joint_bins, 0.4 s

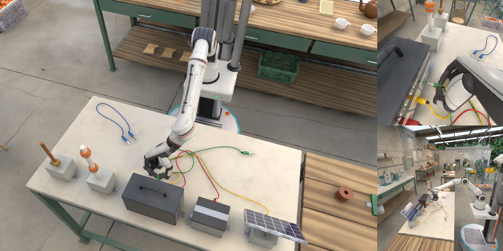R joints -4 40 74 -50 65 111, 816 -41 895, 41 19 -89, -13 -96 -27, 0, tips 26 51 155, 26 80 157, 9 64 89, -14 61 79, -31 59 72. Torso joints 459. Base. Camera 1320 202 1985, -60 -14 -79, -26 97 3

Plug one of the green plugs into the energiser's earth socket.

128 134 118 128 132 124 1 127 121 131 127 134 131 128 128 127 128 128 128 128 128 128 128 128 128 128
